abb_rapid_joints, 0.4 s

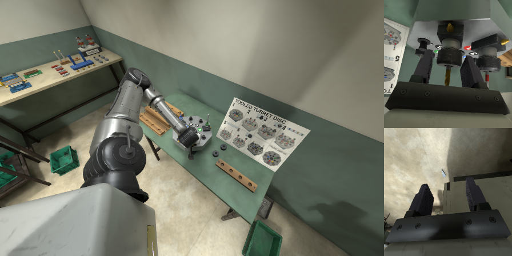R joints 108 89 -90 132 102 -103 6, 322 -411 401, 0 0 -100, 62 -79 0, 61. L joints 45 89 -88 135 24 -81 -52, 295 482 145, 27 51 -82, -88 47 0, 53. Torso joints 432. Base. Head 75 52. Camera 179 73 769, 16 60 -78, 97 -25 0
T_ROB_R: MoveAbsJ [108.0,89.4,-90.4,132.0,102.1,-102.8,6.0], vmax, fine, tool0;
T_ROB_R: g_MoveTo 60.5;
T_ROB_L: MoveAbsJ [44.8,88.7,-88.4,135.0,24.2,-81.0,-52.4], vmax, fine, tool0;
T_ROB_L: g_MoveTo 52.5;
Set_torso [432.3];
Set_base [0.0,0.0,0.0];
Set_head [75.3,51.5];

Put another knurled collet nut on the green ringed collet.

T_ROB_L: MoveAbsJ [45.3,89.4,-87.8,135.8,25.2,-81.4,-52.7], vmax, fine, tool0;
T_ROB_L: g_MoveTo 53.4;
